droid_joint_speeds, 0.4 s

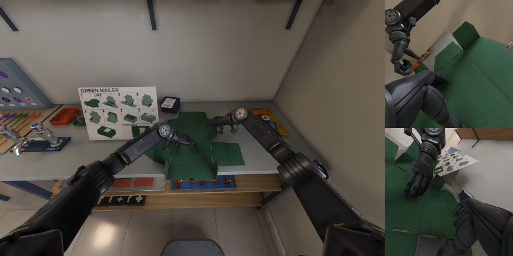R joints 54 27 -48 62 85 -57 -49, 637 -123 71, 10 16 -98, 47 86 19, 32, tips 12 9 91, 12 71 92, 5 36 63, -8 34 55, -18 33 50. L joints 49 23 -59 74 79 -60 -48, 541 29 13, 3 -4 -100, -16 99 -4, 81, tips 12 11 102, 18 -89 104, 3 -86 106, -10 -90 102, -23 -87 86. Torso joints 782. Base. Head 0 45. Camera 127 -3 596, 71 0 -70, 0 -100 0

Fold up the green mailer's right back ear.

[0.00, -0.23, -0.08, -0.09, -0.17, 0.13, 0.13, 0.63, 0.002, -0.002, 0.001, 0.000, 0.000, 0.000, 0.000, 0.000, 0.000, 0.000, 0.000, 0.000, 0.000, 0.000, 0.000, 0.00, 0.01, 0.00, 0.03, -0.01, 0.00, 0.02, 0.00, 0.000, 0.000, 0.000, 0.000, 0.000, 0.000, 0.000, -0.009, -0.003, 0.000, 0.000, 0.000, 0.000, 0.000, 0.000, 0.000, 0.000, 0.000, 0.003, 0.00, 0.00]
